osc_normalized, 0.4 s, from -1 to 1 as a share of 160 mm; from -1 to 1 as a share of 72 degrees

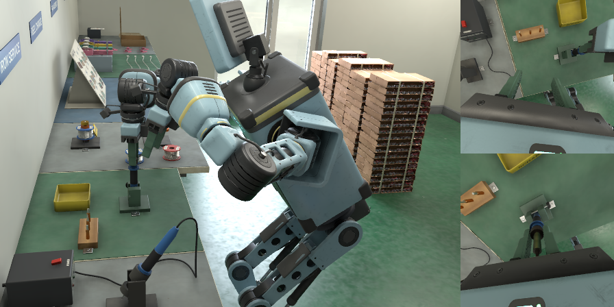R 506 44 155, -1 0 -100, -24 -97 0, 24. L 469 229 263, 30 -14 -95, -43 -90 0, 60. Base. Camera 567 1409 728, -23 -90 -37, -97 23 6

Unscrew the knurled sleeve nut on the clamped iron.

[-0.001, -0.001, 0.001, 0.004, 0.000, 0.018, 0.29, 0.000, 0.000, 0.000, 0.000, 0.000, 0.000, -0.09, 0.000, 0.000, 0.000]
